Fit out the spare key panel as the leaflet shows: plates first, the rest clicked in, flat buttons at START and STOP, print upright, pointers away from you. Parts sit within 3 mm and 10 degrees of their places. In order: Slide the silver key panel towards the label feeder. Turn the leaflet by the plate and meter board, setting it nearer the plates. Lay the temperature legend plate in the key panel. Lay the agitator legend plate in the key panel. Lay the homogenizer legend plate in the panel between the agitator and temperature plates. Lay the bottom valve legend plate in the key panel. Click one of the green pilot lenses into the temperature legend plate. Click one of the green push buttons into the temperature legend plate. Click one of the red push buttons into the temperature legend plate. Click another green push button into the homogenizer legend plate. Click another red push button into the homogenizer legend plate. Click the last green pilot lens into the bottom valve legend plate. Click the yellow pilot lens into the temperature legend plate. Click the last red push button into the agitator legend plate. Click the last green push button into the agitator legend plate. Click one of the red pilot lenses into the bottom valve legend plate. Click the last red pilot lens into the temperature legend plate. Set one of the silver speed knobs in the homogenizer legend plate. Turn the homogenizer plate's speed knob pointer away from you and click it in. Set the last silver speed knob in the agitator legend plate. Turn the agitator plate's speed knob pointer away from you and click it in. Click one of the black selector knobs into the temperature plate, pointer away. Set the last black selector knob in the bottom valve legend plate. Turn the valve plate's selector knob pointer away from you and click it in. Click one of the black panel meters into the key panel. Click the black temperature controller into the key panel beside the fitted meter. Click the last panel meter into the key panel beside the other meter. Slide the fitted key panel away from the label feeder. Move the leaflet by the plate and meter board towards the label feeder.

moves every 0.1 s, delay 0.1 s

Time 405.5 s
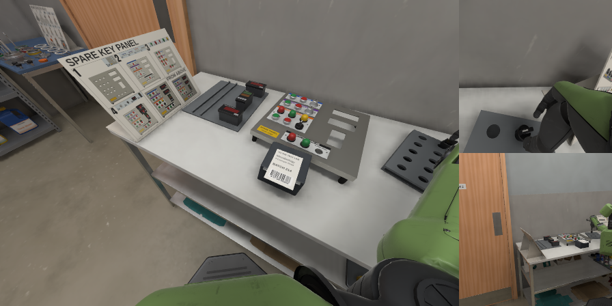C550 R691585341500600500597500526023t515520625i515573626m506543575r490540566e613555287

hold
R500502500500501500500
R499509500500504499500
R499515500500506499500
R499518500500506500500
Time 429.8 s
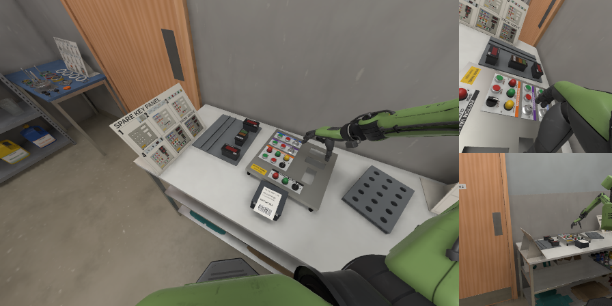C550 R593621358500600500449500586096t515488623i524606624m506606625r490540566e610524284

R498499501 B500500542
B500500554
B500500563
B500500570
R499500500 B500500575
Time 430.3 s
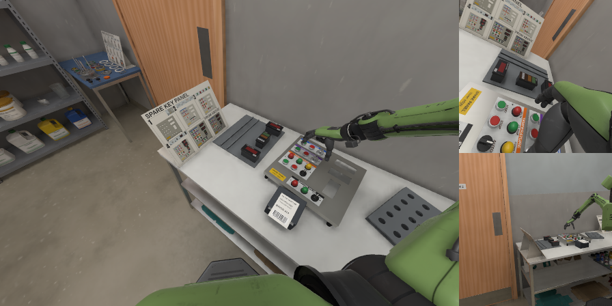C550 R593621358500600500449500586096t515488623i524606624m506606625r490540566e611524282

B500500577
B500500576
R499499500 B500500573
B500500568
B500500559
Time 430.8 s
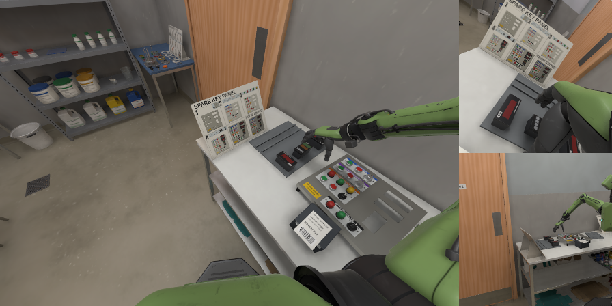C550 R593621358500600500449500586096t515488623i524606624m506606625r490540566e611524282

B500500549
R501500499 B500500537
B500500524
R502500499
R502500499
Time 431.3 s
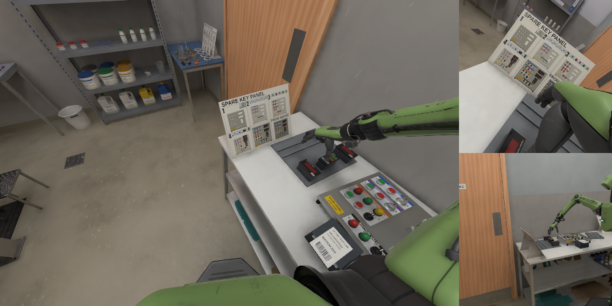C550 R593621358500600500449500586096t515488623i524606624m506606625r490540566e610524284

hold
hold
hold
hold
hold
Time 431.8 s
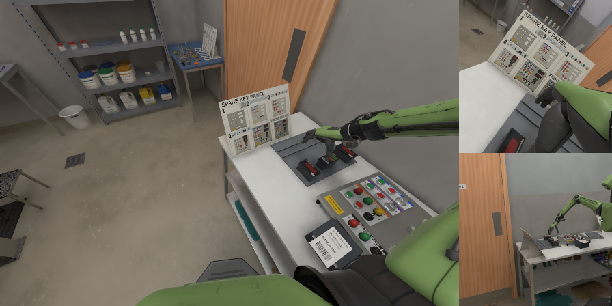C550 R593621358500600500449500586096t515488623i524606624m506606625r490540566e609524285

hold
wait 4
R503501496500499502500
R507502492500497503500
R509503489500497504500
R508503490499497504500
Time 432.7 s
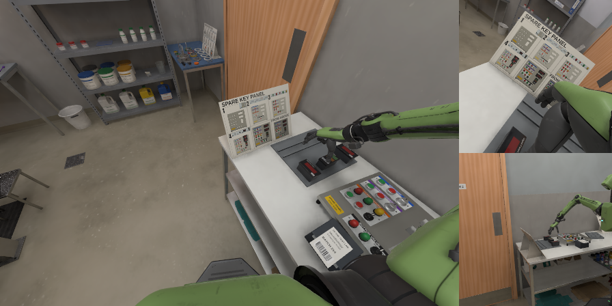C550 R594622356498600500448499585096t515488623i524606624m506606625r490540566e611526283

R505502493499498503500
hold
hold
hold
hold
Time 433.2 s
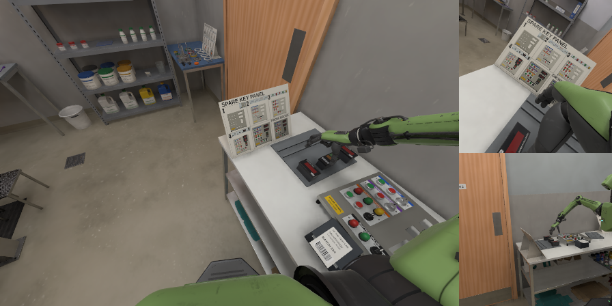C550 R596623353493600499445497584096t515488623i524606624m506606625r490540566e614528280

R500501500
R500507500e500507500
R500515500e500516499
R500523500e500522500
R500527501e500523501
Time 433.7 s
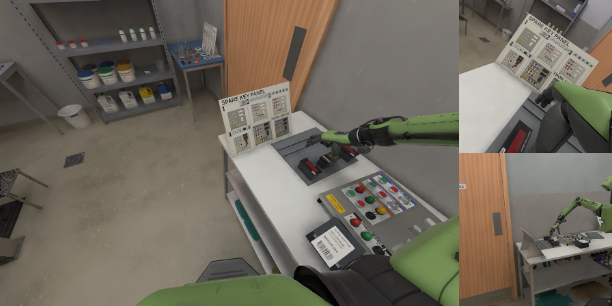C550 R597623353493600499445497584096t515488623i524606624m506606625r490540566e614527280

R499528501e500524501
R499526501e500523500
R499522501e500522500
R500515502e500520499
R500507502
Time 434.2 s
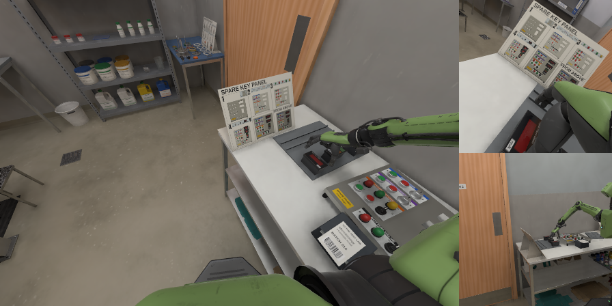C550 R596623353494600499446498584096t515488623i524606624m506606625r490540566e614528280

hold
hold
hold
hold
hold
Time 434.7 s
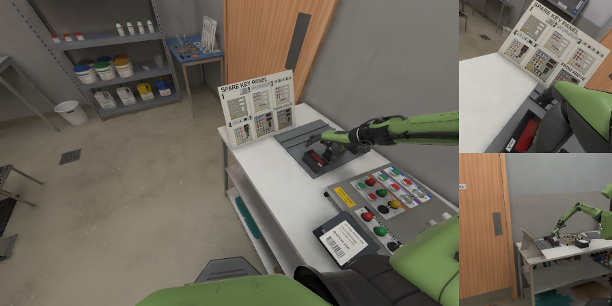C550 R596623353494600499445497584096t515488623i524606624m506606625r490540566e614528280

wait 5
R500500500
hold
R500502500500501500500
R500508500501504498500
R500514500501507496500
R500515500501508496500
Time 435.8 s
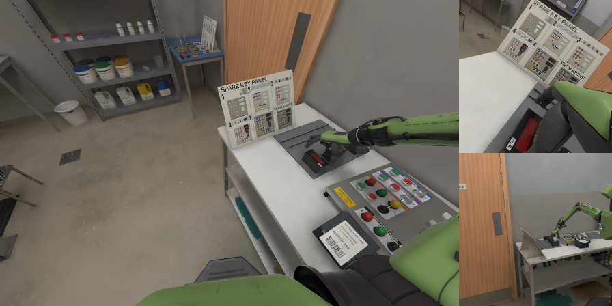C550 R597624353495600500447497585096t515488623i524606624m506606625r490540566e614529280

R500512500500507497500t500511501i500491501m500495500
R500508500500505498500
R499505500500503498500t500509501i500492501m500495500
Rt500502501i500499501m500495500
Rt500509502i500494502m500498501
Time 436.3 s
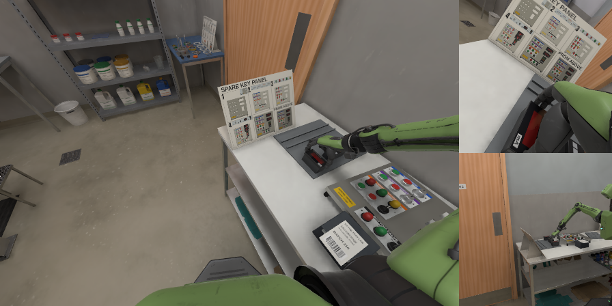C550 R597629354500600501457500590093t515494623i524601624m506602625r490540566e613529282

Rt501518502i499490502m500495501r500500498
R500501500t502527502i499486502m500491501r500500497
Rt502528501i499486502m500490500
Rr500500497
R500500500t502526501r500500497
